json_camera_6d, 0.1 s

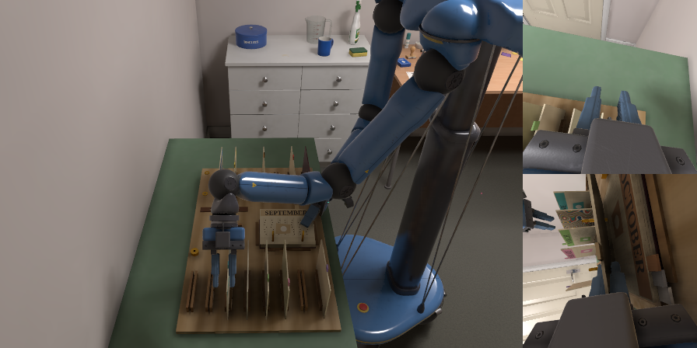R 138 155 1289, -52 71 -48, -1 55 83, 6. L -86 247 951, 1 99 -12, -100 1 -1, 26. Base. Camera 973, 0 -79 -62
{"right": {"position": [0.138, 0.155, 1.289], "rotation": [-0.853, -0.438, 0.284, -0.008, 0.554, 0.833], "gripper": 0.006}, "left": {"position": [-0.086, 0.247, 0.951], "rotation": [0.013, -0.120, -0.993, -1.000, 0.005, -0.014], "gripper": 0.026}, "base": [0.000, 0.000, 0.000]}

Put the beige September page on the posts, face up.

{"right": {"position": [0.138, 0.156, 1.288], "rotation": [-0.853, -0.438, 0.282, -0.009, 0.554, 0.833], "gripper": 0.021}, "left": {"position": [-0.086, 0.248, 0.951], "rotation": [0.013, -0.120, -0.993, -1.000, 0.005, -0.014], "gripper": 0.026}, "base": [0.000, 0.000, 0.000]}
